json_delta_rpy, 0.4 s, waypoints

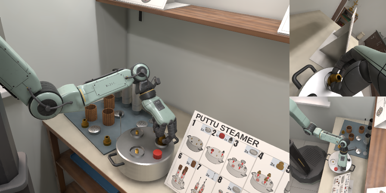R 51 -594 136, 0 0 -100, -92 -38 0, 21, tips 18 36 149, 32 76 150, 8 77 149, -13 51 68. Base. Camera -641 -213 752, 80 -35 -49, -38 -92 3

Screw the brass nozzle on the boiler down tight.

{"arm": {"position": {"x": -1.0, "y": 1.4, "z": -0.5}, "rotation": {"roll": -0.3, "pitch": -0.3, "yaw": 33.1}, "grip": 0.19, "thumb": {"thumb_x": 1.0, "thumb_y": -1.6, "thumb_z": 0.3}, "index": {"index_x": -1.0, "index_y": 0.3, "index_z": 0.0}, "middle": {"middle_x": 0.0, "middle_y": -0.7, "middle_z": 0.0}, "ring": {"ring_x": 0.0, "ring_y": -1.0, "ring_z": 6.1}}}
